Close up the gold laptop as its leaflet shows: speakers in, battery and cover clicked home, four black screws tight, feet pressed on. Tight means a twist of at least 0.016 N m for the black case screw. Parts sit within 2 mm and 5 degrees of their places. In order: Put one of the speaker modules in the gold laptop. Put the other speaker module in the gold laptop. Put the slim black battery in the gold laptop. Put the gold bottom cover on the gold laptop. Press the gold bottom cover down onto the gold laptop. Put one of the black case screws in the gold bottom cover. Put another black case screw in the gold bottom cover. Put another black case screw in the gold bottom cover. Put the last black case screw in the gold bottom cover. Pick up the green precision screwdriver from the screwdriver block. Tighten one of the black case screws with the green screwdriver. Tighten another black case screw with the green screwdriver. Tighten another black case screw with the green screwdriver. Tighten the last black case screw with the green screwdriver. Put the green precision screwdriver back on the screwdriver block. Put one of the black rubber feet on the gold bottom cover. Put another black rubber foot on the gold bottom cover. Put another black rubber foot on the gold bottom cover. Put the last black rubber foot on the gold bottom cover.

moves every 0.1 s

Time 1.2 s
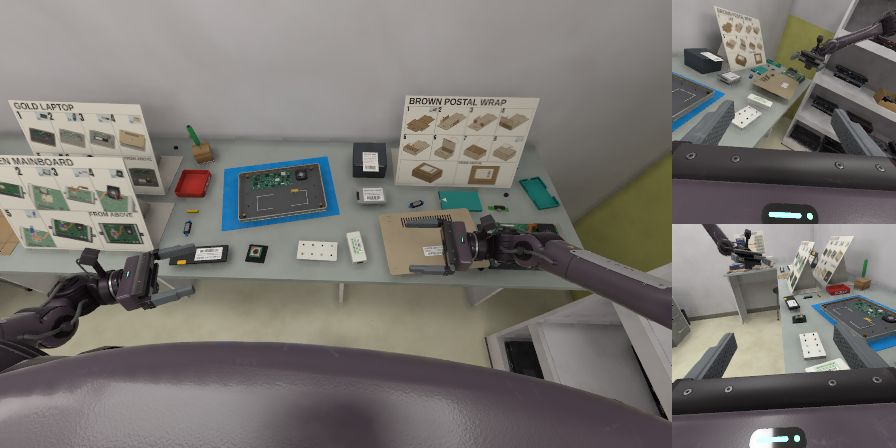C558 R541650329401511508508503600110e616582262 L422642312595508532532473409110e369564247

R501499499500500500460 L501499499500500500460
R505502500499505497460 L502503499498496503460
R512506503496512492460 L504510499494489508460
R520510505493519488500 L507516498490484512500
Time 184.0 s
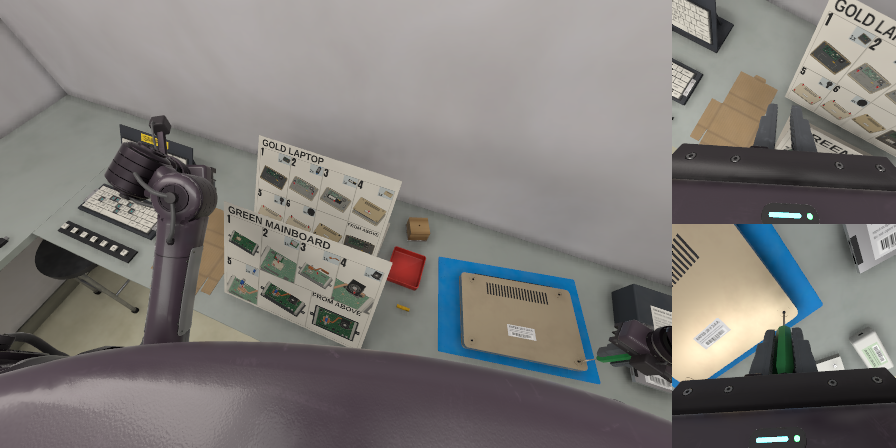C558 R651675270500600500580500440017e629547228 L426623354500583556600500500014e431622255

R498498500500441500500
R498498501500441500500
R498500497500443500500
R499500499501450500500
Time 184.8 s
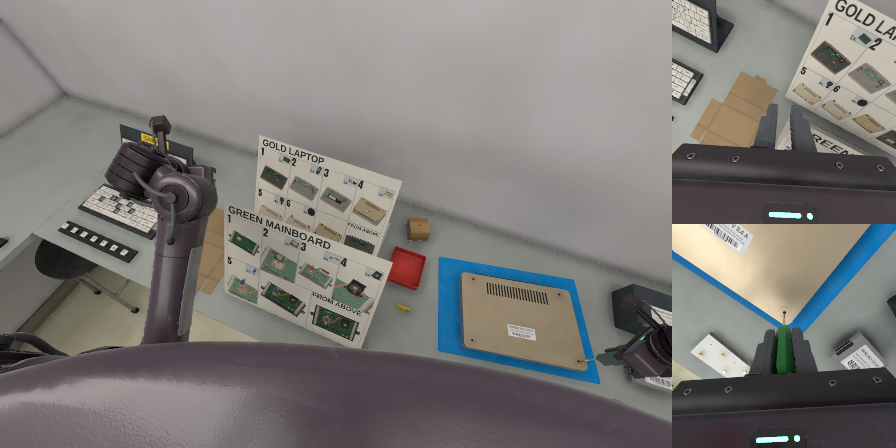C558 R651676271500600500587500550017e629548228 L426623354500583556600500500014e431622255

hold
hold
hold
R499500499500517500500
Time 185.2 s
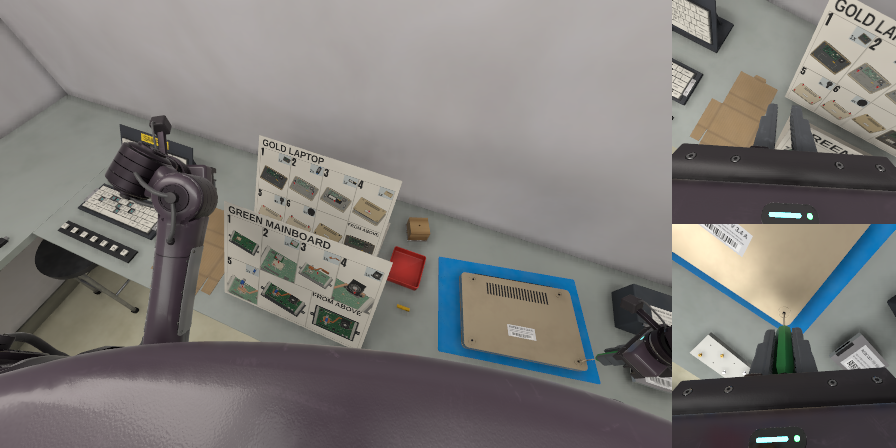C558 R651676271500600500589500546017e629548228 L426623354500583556600500500014e431622255

R499501499500535500500
R499501499500547500500
R499501499500555499500
R499501499500558500500
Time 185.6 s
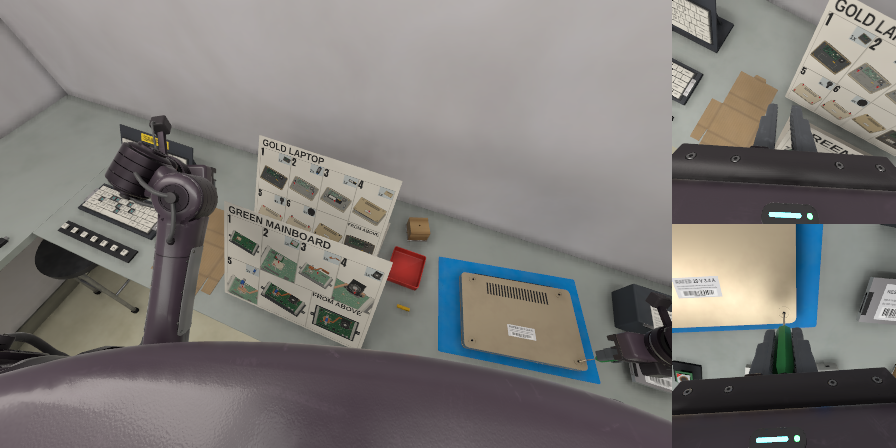C558 R651676271500600500597500474017e629548228 L426623354500583556600500500014e431622255

R499501499500559500500
R499501499500559500500
R499500499500559500500
R499501499500559500500
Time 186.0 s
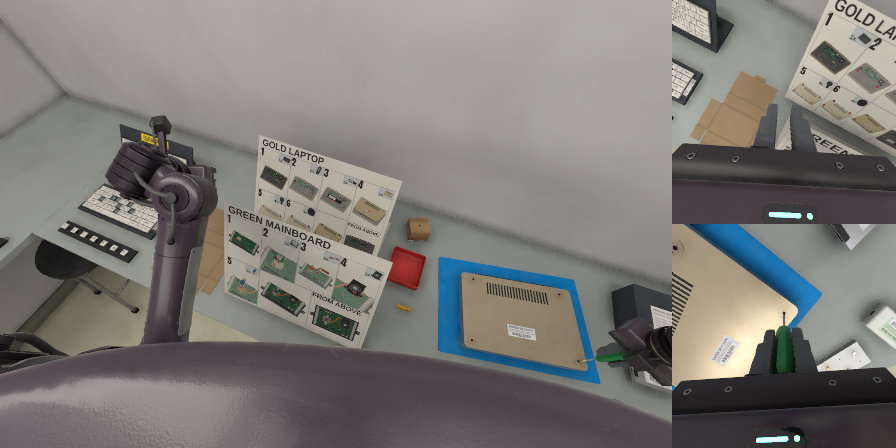C558 R651676271500600500539500408017e629548228 L426623354500583556600500500014e431622255

R499501499500559500500
R498501498500558500500
R498501499500558500500
R498500499499559500500
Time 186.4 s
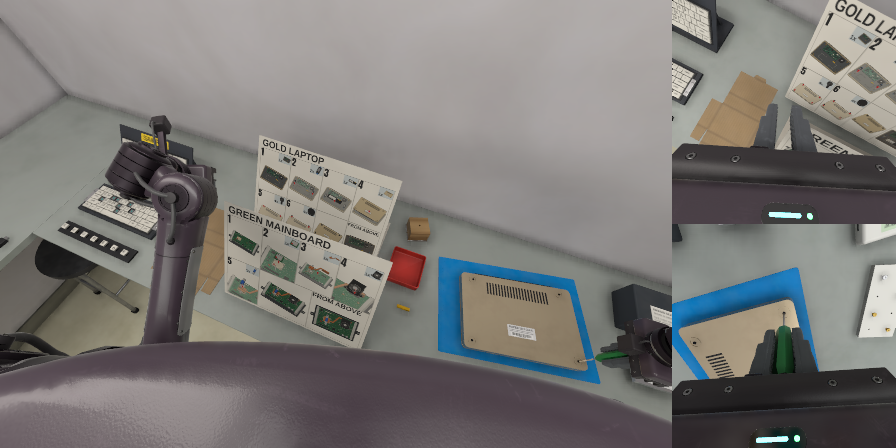C558 R651676270500600500453500412017e629548228 L426623354500583556600500500014e431622256

R498500499500559500500
R498501499500558500500
R498501499500559500500
R498501499500559500500
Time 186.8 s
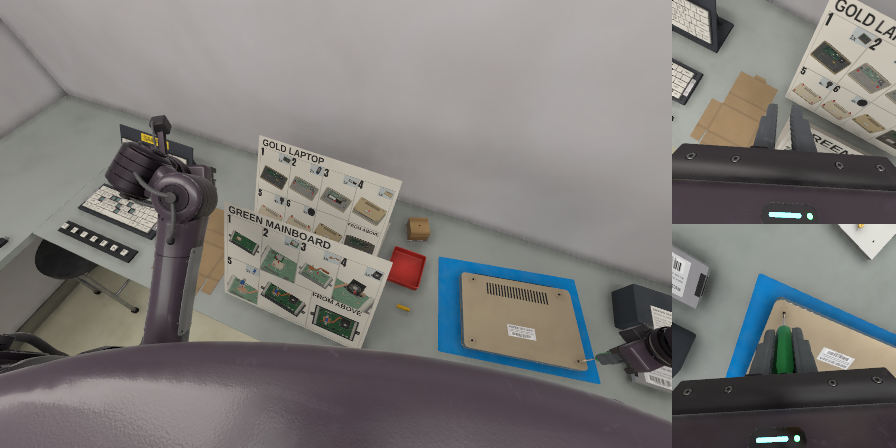C558 R651676270500600500402500482017e629548228 L426623354500583556600500500014e431622255

R498501499500559500500
R498501499500558500500
R498500499500558500500
R498501499500559500500
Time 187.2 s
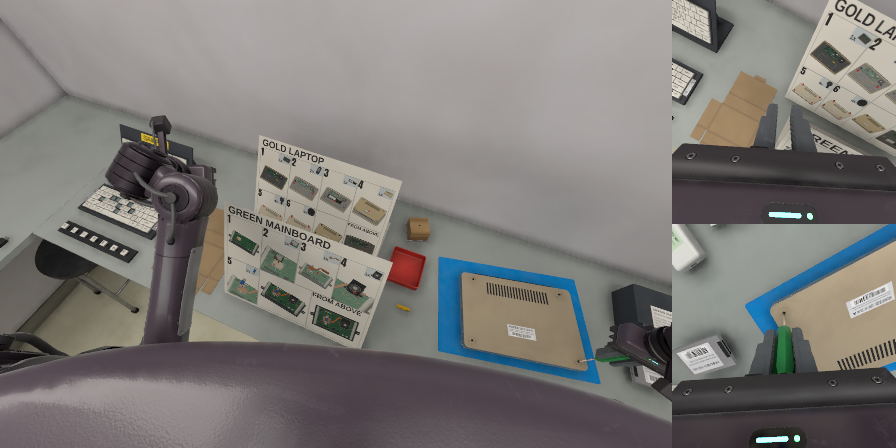C558 R650676270500600500424500565017e629548227 L426623354500583556600500500014e431622255

R499500499500555500500
R499498499500533500500
R499496499500507500500
R499495499500477500500
